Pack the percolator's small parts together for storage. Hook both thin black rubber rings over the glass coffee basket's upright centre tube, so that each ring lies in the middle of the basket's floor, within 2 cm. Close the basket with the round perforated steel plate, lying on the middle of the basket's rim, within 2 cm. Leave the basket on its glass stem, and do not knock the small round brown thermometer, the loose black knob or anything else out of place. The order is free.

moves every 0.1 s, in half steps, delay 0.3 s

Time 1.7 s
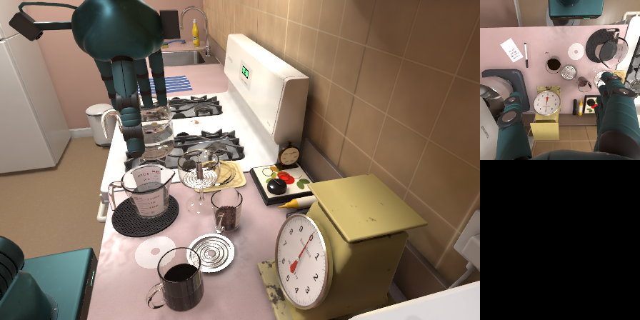C533 R464541341500600500475500597126t500424645i535574647m512574647r488574647l465574647

hold
Ri500503499l500503499
Ri500511495l500511495
Ri500517491l500517491
Ri500519489l500519489
Ri500514491l500514491
Ri500512491l500512491
Ri500509493l500509493
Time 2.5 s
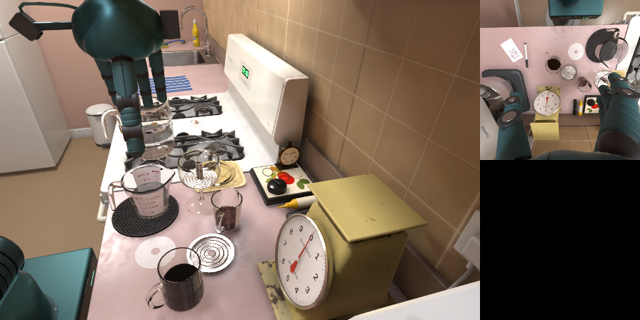C533 R464541341500600500475500597126t500424645i535585641m512574647r488574647l465585641

hold
Ri500504497l500504497
R503502506500504500500t500504500m500496500r500496500
R509506515500512498500t500507500m500493500r500493500
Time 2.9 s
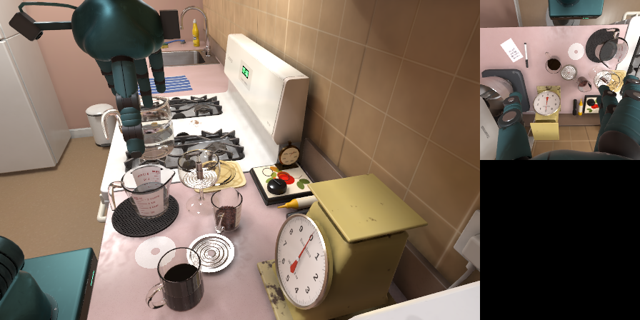C533 R464541341500600500475500597126t500424644i535600631m512574647r488574647l465600631

R519512532500528498500t500510500m500490500r500490500
R531518549502544496500t500503501i500499501m500498501r500498501l500499501
R544526565503562494500t500512503i500496504m500492502r500492502l500496504
R549530571505574492500t500500499i500500499m500499499r500499499l500500499
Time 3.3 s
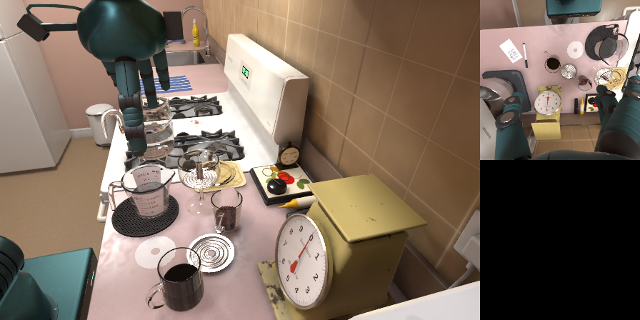C533 R465542342500600500478500598124t500427645i535603629m512570647r488570647l465603629

R551532571507578493500t500502499i500501499m500498499r500498499l500501499
R551530569509580493500t500500498m500501498r500501498
R546526559509572495500t500505501i500502498m500496501r500496501l500502498
R535520548507560495500t500515502i500499501m500487502r500487502l500499501
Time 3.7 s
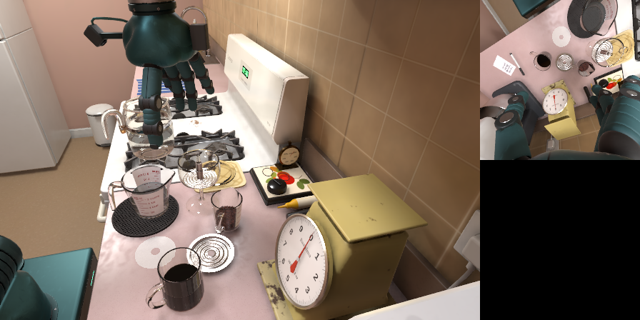C533 R474547356505600501525498597109t500435646i535600631m512562648r488562648l465600631

R528516537506550497500t500500499i500502498m500499500r500499500l500502498
R527516533508550497500i500504496m500504499r500504499l500504496
R530522537510562497500i500504496l500504496
R530526541515574495500i500504496l500504496
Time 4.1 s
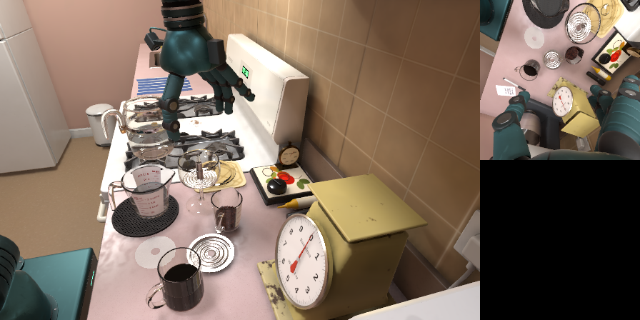C533 R483552367509600503567492574098t500440646i535599632m512556648r488556648l465599632

R528532543517580496500
R520532540517580496500
R514532538516580498500
R510536539518582498500
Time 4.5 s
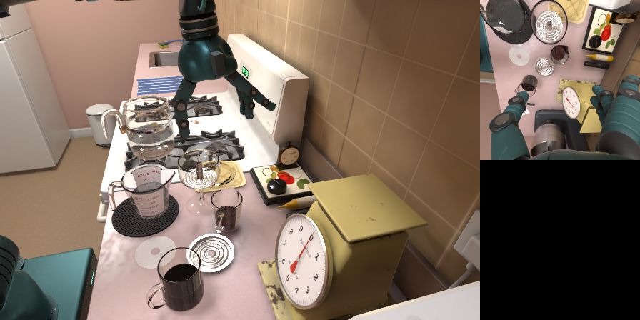C533 R489557374513599505592486536109t500435645i535600632m512563647r488563647l465600632

R508538543520582498500
R507542551522578498500
R514546562523572494500
R525550573523564490500
